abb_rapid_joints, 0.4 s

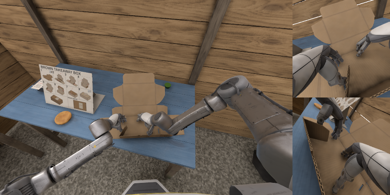R joints 65 33 -120 98 -9 -37 110, 512 -8 16, 1 6 -100, 77 63 4, 104, tips 8 -12 132, 25 113 135, 6 111 135, -11 113 131. L joints 9 35 -49 110 5 -53 68, 513 129 35, 0 -34 -94, -100 1 0, 55, tips 13 -15 134, 25 -86 136, 7 -85 135, -11 -87 131. Torso joints 870. Base. Camera 130 -3 765, 65 -3 -76, -5 -100 0
T_ROB_R: MoveAbsJ [64.6,33.3,-119.5,97.8,-8.8,-37.2,109.9], vmax, fine, tool0;
T_ROB_R: g_MoveTo 103.7;
T_ROB_R: Set_thumb [8.5,-12.4,132.1];
T_ROB_R: Set_index [24.9,112.5,134.8];
T_ROB_R: Set_middle [6.1,111.4,134.9];
T_ROB_R: Set_ring [-11.4,113.2,131.3];
T_ROB_L: MoveAbsJ [8.5,34.6,-49.2,110.0,4.6,-53.0,68.4], vmax, fine, tool0;
T_ROB_L: g_MoveTo 54.5;
T_ROB_L: Set_thumb [12.7,-14.9,134.2];
T_ROB_L: Set_index [24.7,-85.8,135.5];
T_ROB_L: Set_middle [6.6,-85.4,135.4];
T_ROB_L: Set_ring [-11.2,-86.5,131.2];
Set_torso [870.3];
Set_base [0.0,0.0,0.0];

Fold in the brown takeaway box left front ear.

T_ROB_R: MoveAbsJ [64.2,32.9,-119.8,96.6,-8.1,-35.9,109.9], vmax, fine, tool0;
T_ROB_R: Set_thumb [9.6,-6.4,133.4];
T_ROB_R: Set_index [24.9,112.2,134.9];
T_ROB_R: Set_middle [7.1,113.1,136.6];
T_ROB_R: Set_ring [-11.4,113.0,131.4];
T_ROB_L: MoveAbsJ [6.8,30.6,-51.2,111.1,-0.2,-54.4,70.6], vmax, fine, tool0;
T_ROB_L: g_MoveTo 52.3;
T_ROB_L: Set_thumb [12.6,-17.3,134.2];
T_ROB_L: Set_index [24.9,-85.2,135.6];
T_ROB_L: Set_middle [6.6,-85.6,135.5];
T_ROB_L: Set_ring [-11.3,-86.7,131.2];
Set_torso [868.7];
